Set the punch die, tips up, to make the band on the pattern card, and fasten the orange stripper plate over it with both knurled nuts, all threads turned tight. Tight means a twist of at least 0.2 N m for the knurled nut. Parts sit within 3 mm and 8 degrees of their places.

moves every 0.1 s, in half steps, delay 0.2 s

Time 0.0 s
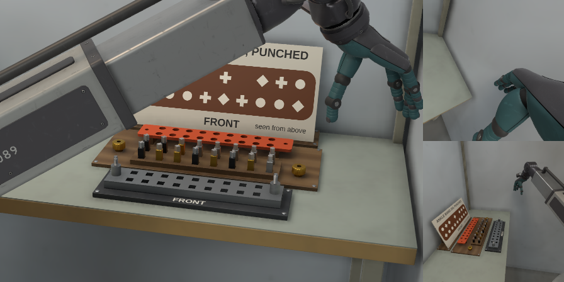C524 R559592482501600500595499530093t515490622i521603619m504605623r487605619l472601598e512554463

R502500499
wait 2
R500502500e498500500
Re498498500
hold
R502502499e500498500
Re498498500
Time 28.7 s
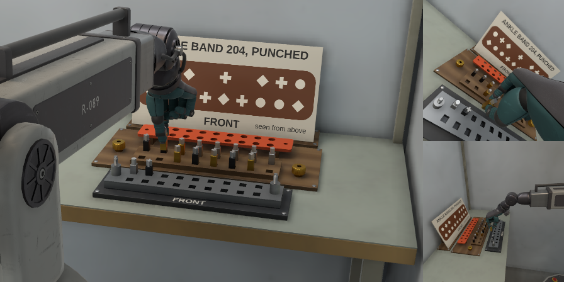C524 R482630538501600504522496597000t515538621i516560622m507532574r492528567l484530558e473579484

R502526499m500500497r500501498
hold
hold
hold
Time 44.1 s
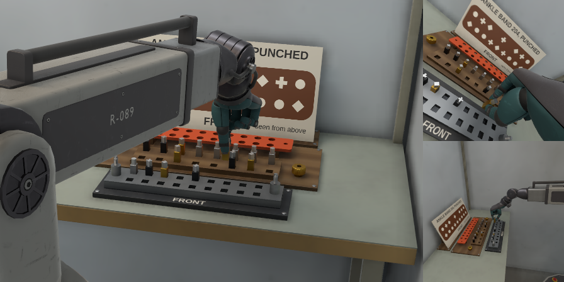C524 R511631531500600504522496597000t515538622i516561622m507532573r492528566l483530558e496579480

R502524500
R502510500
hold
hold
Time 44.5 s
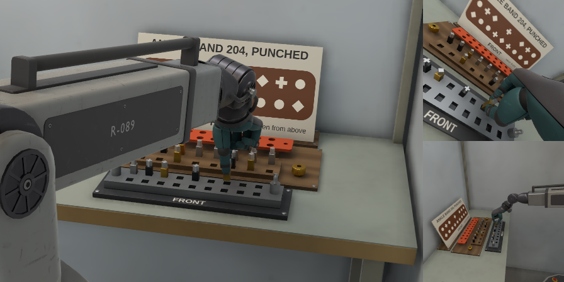C524 R511639530500600503522497597000t515538622i516561622m507532570r492528565l483531557e497586479

hold
R502502500
R502508500
R502510500
R502510499
R502508499
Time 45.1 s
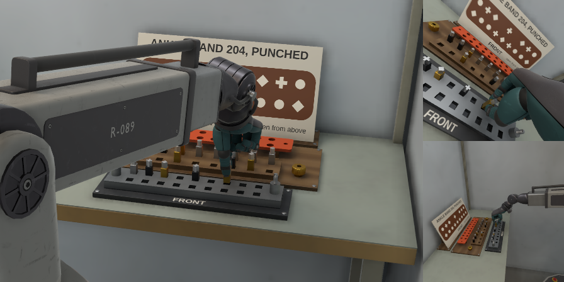C524 R511640530500600503522497597000t515538622i516561622m507532570r492528564l483531557e497587479

R502508500
R502510500
R500510500
R502508500
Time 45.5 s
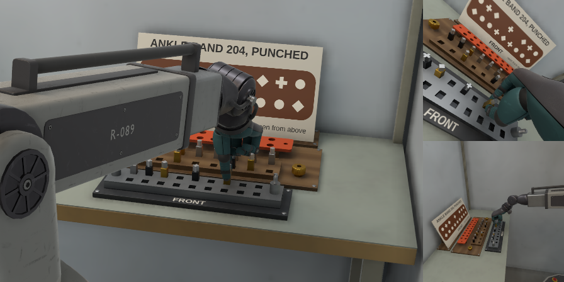C524 R511642530500600503522497597000t515538622i516561622m507532570r492528564l483531557e497589479

R502508500
hold
hold
Rt502510496i502490497
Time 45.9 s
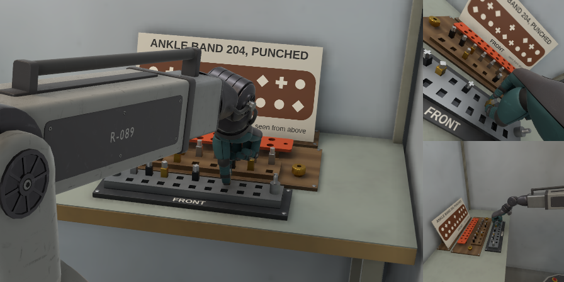C524 R511644530500600503522497597000t515538622i516561622m507532570r492528564l483531557e497591479

Rt501505498i501495499r500500499
Rt499500500i500501500r500500501l501500500
Rt500499500r499500500l499500500
Rr500500499l499500500
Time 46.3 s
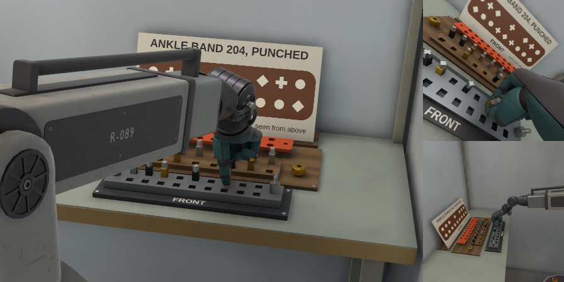C524 R511644530500600503522497597000t515538622i516561622m507532570r492528565l483531557e497591479

R502502500t500499500i500501500r500500499l501500500
Rt500499500l501500500
Rt500497499i500504500
Rt500497500i500503500
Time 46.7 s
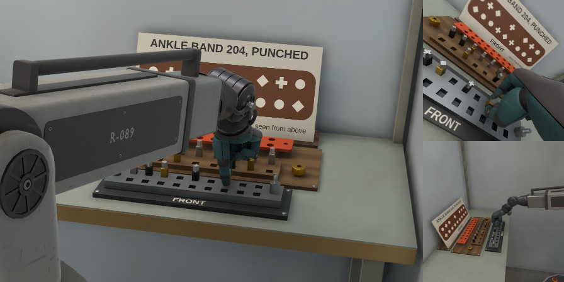C524 R511644530500600503522497597000t515536622i516563622m507532570r492528565l482531557e497591479

Rt500495500i499504500m500501507r500500503l500500502
Rt500493501i499503501m500501506r500502509l500500509
R500498498m500503511l500500506
R501494496m500502507r500501505l500501509
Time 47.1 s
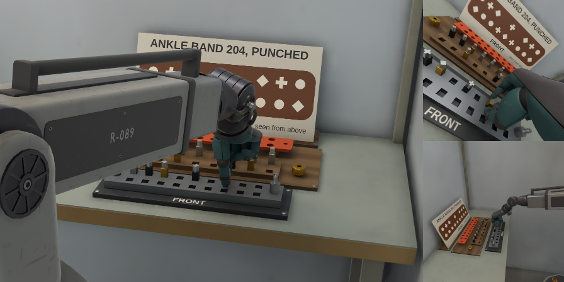C524 R511644530500600503522497597002t515532622i516567622m507532573r492528566l482531558e497591479

R501476496m500501504r499501505l500502507
R502452499i500499500m500501503r499501503l500501503
R505442520m499502505r500501503l500501502
R510444552498498500500l500501502
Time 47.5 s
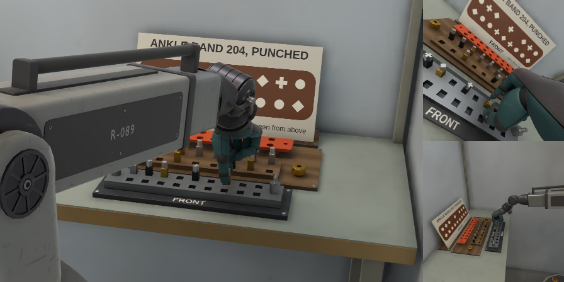C524 R511640530500600503523497597009t515528622i515568623m507534581r491530576l482532568e497589478

R513466580496496501500m500501503
R517494597496496501500
R515522580498496500500l500500501
R508546543500498500500
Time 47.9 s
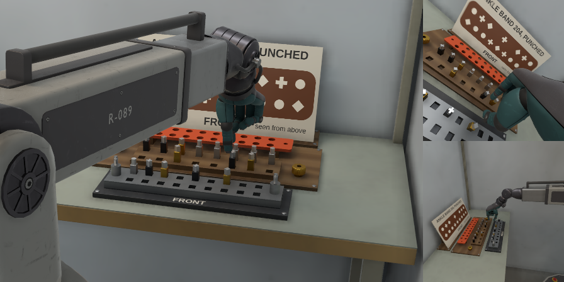C524 R513631542500600501521499598009t515528622i515568623m506536586r492531578l482533570e499580488

R503550513
R501542502
R502532500
R502528499
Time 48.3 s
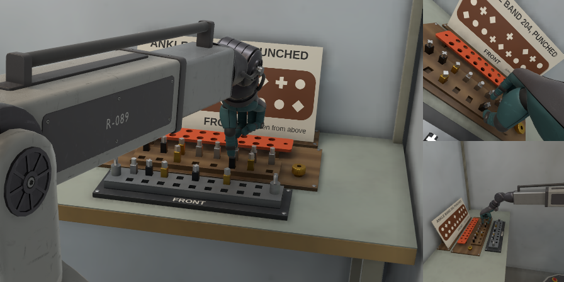C524 R514640551500600500520500598009t515528622i515568623m507536586r492531578l482532570e502586500

R502520499
hold
R500502500
hold
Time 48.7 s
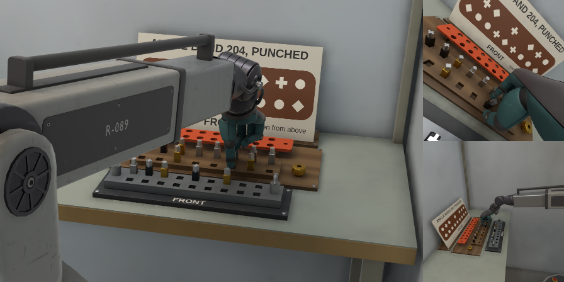C524 R514645551500600500519499598009t515528622i515568623m507536586r492531578l482532570e502591500

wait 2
Rt500503500i500497500
Rt500506500i500494499
Ri501494499
Rt500505500
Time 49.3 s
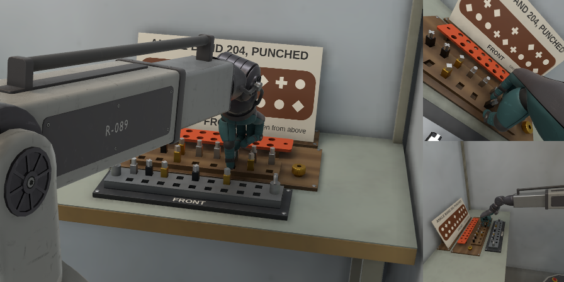C524 R514645551500600501520499598007t515529622i515566623m507536586r492531578l482532570e502592500

Rt500505499i500501500
Rt500504500
Rt500504500i499503501
Rt500504500
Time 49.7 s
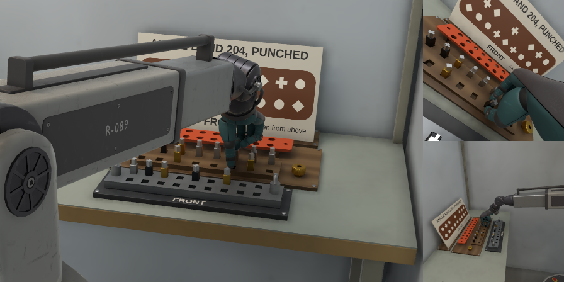C524 R514645551500600501520499598000t515536622i516562622m507536586r492531578l482532570e502592500

Rt500505500
Rt500505500i501497500
Rt500503499i501496499
Rt500502499i500499500
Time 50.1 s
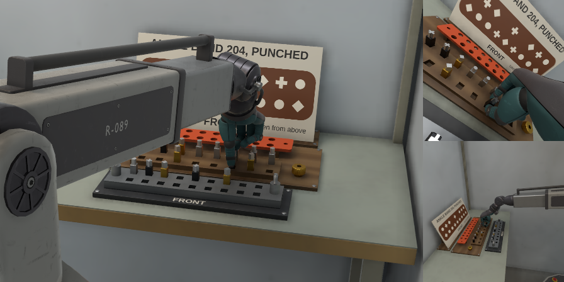C524 R514645551500600501520499598000t515539623i515565623m506536587r492531578l482532570e502592500

Rt500507497i500496499m500499499r500500499
Rt501512495i501492498m500498496r500499496l501499497
R502496499t501514494i502488497l502499496
R502484499m500498496r500499496
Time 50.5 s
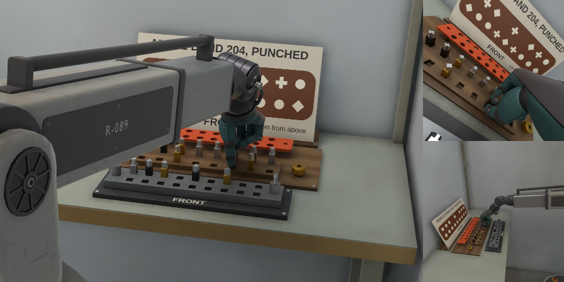C524 R514645551500600501520499598000t515539622i516563622m506536586r492531578l482532570e502592500

R502468500m500498496r500499496l502500496
R502444500t501512495m500498496r500499496l501499496
R504430491m500498496r500499496l501499496
R510436461502502500500m500498496r500499496l501499496
